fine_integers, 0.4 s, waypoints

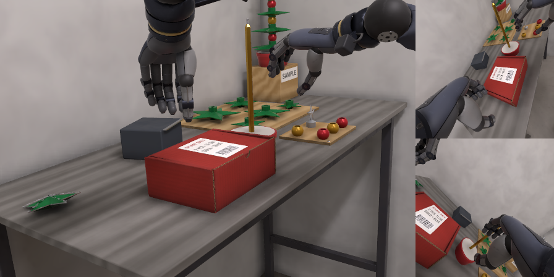R 504 -186 993, 54 -14 -83, 84 16 52, 50, tips 15 14 125, 21 79 125, 4 79 125, -13 79 122, -28 82 109. L 513 97 992, -3 -3 -100, -85 53 0, 50, tips 15 -14 124, 21 -79 126, 4 -80 126, -12 -79 121, -27 -82 109. Base. Camera -12 593 1148, 66 -69 -28, -73 -68 -6
50386,-18568,99337,17194,19402,3599,4974,1469,1431,12465,2137,7874,12512,419,7934,12544,-1256,7923,12205,-2787,8204,10942,51280,9680,99192,15051,-27143,247,5007,1490,-1435,12424,2102,-7932,12557,351,-7952,12557,-1220,-7949,12125,-2748,-8160,10887,0,0,0

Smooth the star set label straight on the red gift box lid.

50411,-18594,99322,17202,19400,3593,4924,1476,1433,12467,2135,7878,12509,422,7938,12540,-1252,7885,12203,-2785,8126,10912,50840,11990,100197,16207,-26484,118,4997,1498,-1444,12426,2098,-7932,12524,351,-7895,12557,-1215,-7927,12114,-2741,-8168,10883,9,0,3
